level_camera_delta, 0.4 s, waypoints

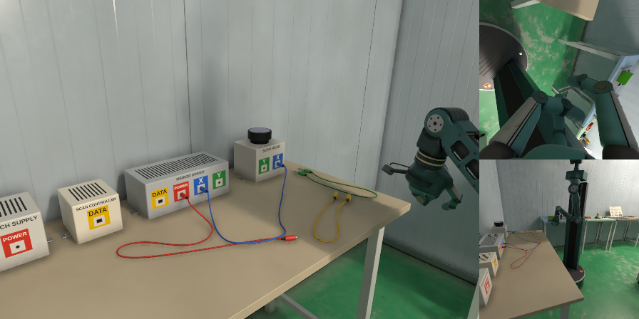R 493 395 784, 48 80 37, 79 -57 21, 34, tips 0 29 106, 20 12 152, -21 12 152. Base. Camera 1324, 0 33 94, 100 0 0

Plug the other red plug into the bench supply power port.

R497500500500500499499t500500500i500500500m500500500 B583505578
